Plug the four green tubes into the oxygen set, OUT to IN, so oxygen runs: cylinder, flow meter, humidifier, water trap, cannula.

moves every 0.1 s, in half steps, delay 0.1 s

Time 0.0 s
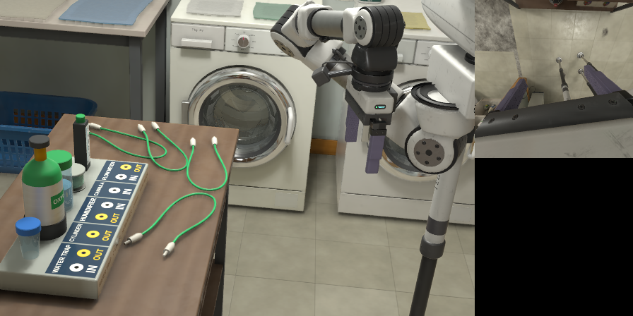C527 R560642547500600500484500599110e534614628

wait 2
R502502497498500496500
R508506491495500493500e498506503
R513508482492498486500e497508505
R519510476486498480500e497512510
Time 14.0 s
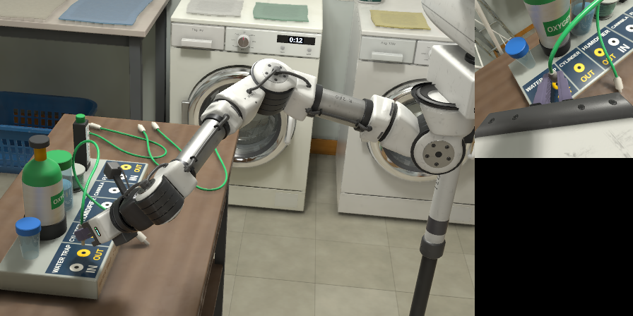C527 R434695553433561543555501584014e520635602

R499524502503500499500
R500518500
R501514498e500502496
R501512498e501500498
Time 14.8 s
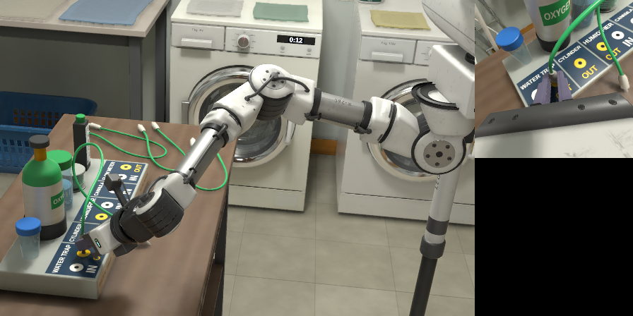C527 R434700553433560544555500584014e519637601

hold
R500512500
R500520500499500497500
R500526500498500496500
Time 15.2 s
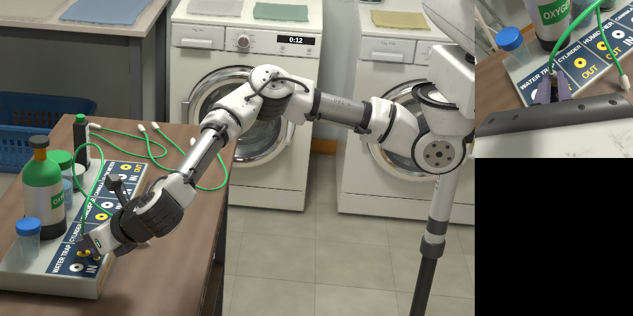C527 R434700553433560544555500584014e519638601

R500528500499500495500
R500534500497500494500
R500540500
R500538500496500491500
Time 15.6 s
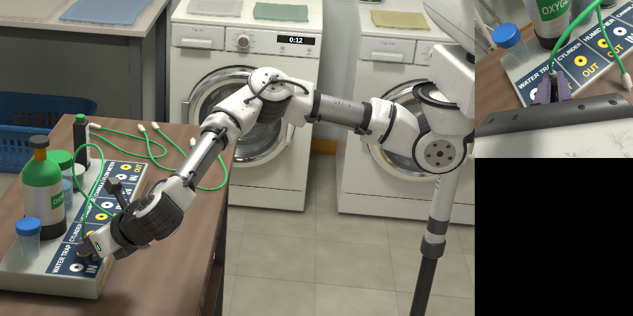C527 R434702553434561544555501583014e519639601

R500532500498498492500
R500524500499498495500
R500514500500500496500
R500506500502500497500
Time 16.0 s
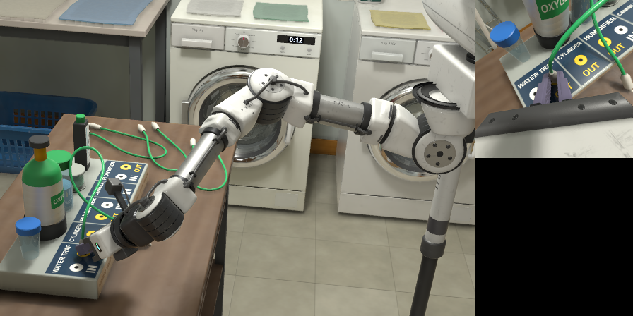C527 R434702553433561543555501583014e519640601

R500498500501500498500e502490497
hold
R500496500
hold
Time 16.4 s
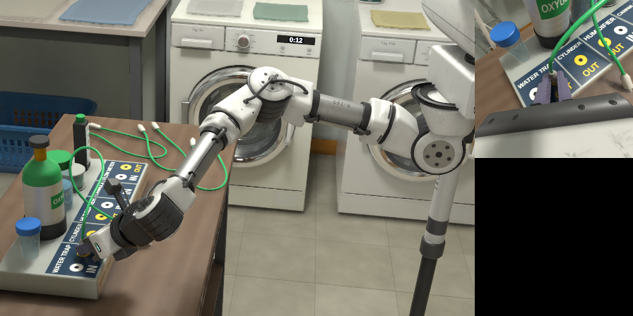C527 R434702553434561543555500583014e519639601

hold
R500498500502500501520
R500500500
hold
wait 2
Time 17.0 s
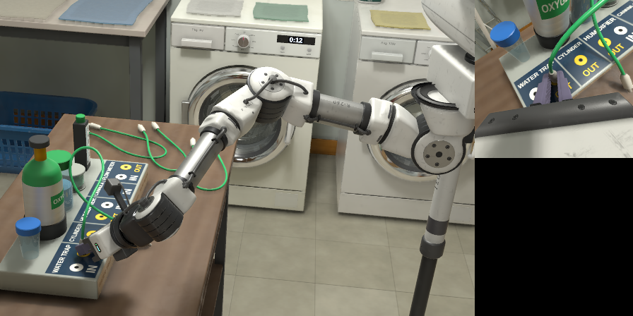C527 R434702553434561544555500583015e519639601

hold
hold
hold
R527486486499498497500
R556472475494498494500
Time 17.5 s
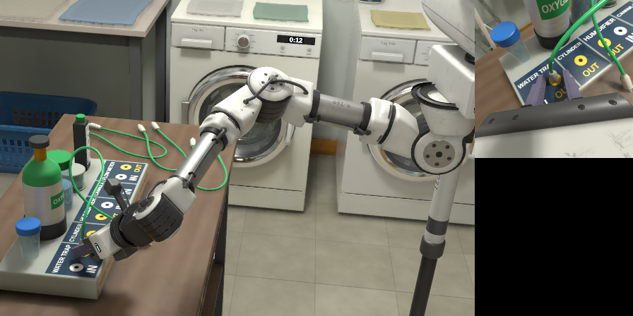C527 R434702553434560544555500583034e519639601

R589466487481494482500
R604474512465490468500e520478616
R602484548452486456500e533500665
R590492571444482449500e550522684
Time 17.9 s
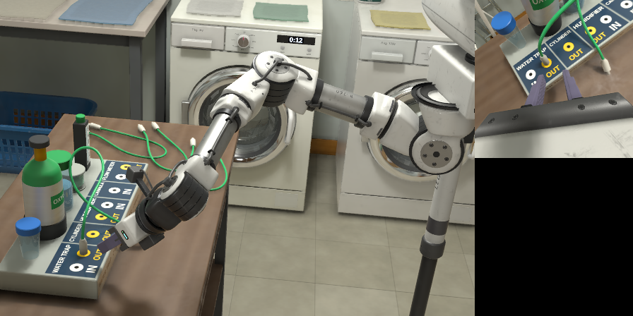C527 R450697551439573533551504586034e522633612

R576502584443478446500e564544681
R564510581445474447500e567566655
R541522573452474451500
R519534559463476460500
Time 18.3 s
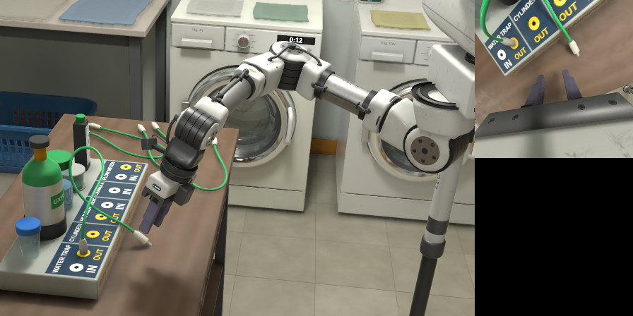C527 R466696566467594494542521588034e533640647

R493544540478484473500
R479546520491494488500
R481530505
hold
